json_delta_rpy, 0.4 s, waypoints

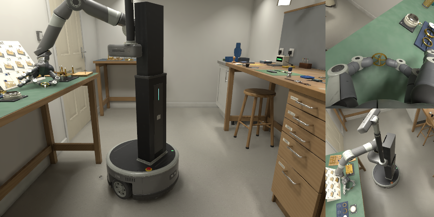R 255 573 898, -66 42 -63, 38 90 19, 31, tips 0 -29 158, 30 119 162, 0 25 160, -30 119 162. Base. Camera -1003 1206 1130, 53 -79 -30, -83 -55 0

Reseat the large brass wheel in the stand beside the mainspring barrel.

{"arm": {"position": {"x": 0.0, "y": -0.5, "z": 9.6}, "grip": 0.10, "thumb": {"thumb_x": 0.0, "thumb_y": 3.1, "thumb_z": -0.9}, "index": {"index_x": 0.0, "index_y": -13.0, "index_z": 8.7}, "middle": {"middle_x": 0.0, "middle_y": -4.6, "middle_z": -0.9}, "ring": {"ring_x": 0.0, "ring_y": -12.4, "ring_z": 8.3}}}
